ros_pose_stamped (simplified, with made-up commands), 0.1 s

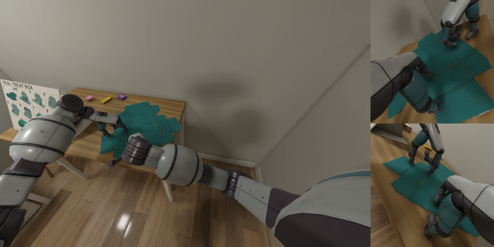R 631 44 1, 13 0 -99, 99 -4 13, 19, tips 24 31 133, 25 86 135, 8 54 93. L 800 148 21, 1 -1 -100, 4 100 -1, 47, tips 21 -12 152, 21 -104 154, 8 -54 93. Base. Head -24 46. Camera 203 -33 586, 64 -28 -72, -40 -91 0
right_pose: {position: {x: 0.6313, y: 0.0437, z: 0.0014}, orientation: {x: 0.720, y: 0.691, z: 0.047, w: 0.045}}
right_gripper: {position: 0.0191}
right_thumb: {thumb_x: 0.0243, thumb_y: 0.0306, thumb_z: 0.1327}
right_index: {index_x: 0.0254, index_y: 0.0860, index_z: 0.1350}
right_middle: {middle_x: 0.0084, middle_y: 0.0543, middle_z: 0.0928}
left_pose: {position: {x: 0.8004, y: 0.1481, z: 0.0213}, orientation: {x: 0.022, y: 1.000, z: -0.004, w: 0.007}}
left_gripper: {position: 0.0467}
left_thumb: {thumb_x: 0.0215, thumb_y: -0.0118, thumb_z: 0.1522}
left_index: {index_x: 0.0213, index_y: -0.1035, index_z: 0.1541}
left_middle: {middle_x: 0.0085, middle_y: -0.0543, middle_z: 0.0926}
base: {forward: 0.0000, left: 0.0000, turn_left: 0.000}
head: {pan: -0.417, tilt: 0.803}

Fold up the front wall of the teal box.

right_pose: {position: {x: 0.6337, y: 0.0432, z: -0.0021}, orientation: {x: 0.721, y: 0.690, z: 0.047, w: 0.046}}
right_gripper: {position: 0.0201}
right_thumb: {thumb_x: 0.0241, thumb_y: 0.0300, thumb_z: 0.1333}
right_index: {index_x: 0.0249, index_y: 0.0860, index_z: 0.1353}
right_middle: {middle_x: 0.0084, middle_y: 0.0543, middle_z: 0.0926}
left_pose: {position: {x: 0.8004, y: 0.1483, z: 0.0122}, orientation: {x: 0.021, y: 1.000, z: 0.001, w: 0.005}}
left_gripper: {position: 0.0452}
left_thumb: {thumb_x: 0.0223, thumb_y: -0.0138, thumb_z: 0.1517}
left_index: {index_x: 0.0212, index_y: -0.1041, index_z: 0.1537}
left_middle: {middle_x: 0.0077, middle_y: -0.0543, middle_z: 0.0931}
